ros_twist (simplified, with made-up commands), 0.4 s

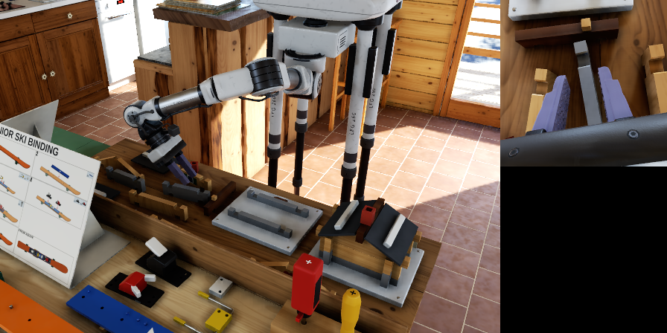R 707 -149 63, -7 63 -77, 99 12 1, 32. Base. Camera 1568 524 750, -75 -41 -52, -48 88 0

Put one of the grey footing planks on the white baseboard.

twist: {linear: {x: 0.000, y: 0.002, z: -0.078}, angular: {x: 0.00, y: 0.00, z: 0.00}}
gripper: {position: 0.032}
cmd_vel: {linear: {x: 0.000, y: 0.000}, angular: {z: 0.000}}
